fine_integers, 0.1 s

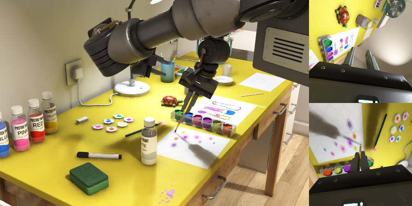R 454 82 96, 29 21 -93, 76 54 36, 5. L 625 54 178, 5 -88 -47, 26 -44 86, 33. Camera -398 806 591, 75 -53 -40, -57 -82 1
45444,8179,9604,13419,26121,4817,549,62518,5400,17831,20337,3060,-1151,3286

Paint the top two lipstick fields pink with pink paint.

45505,7488,11097,13425,26133,4822,46,62541,5393,17807,20338,3060,-1152,3286
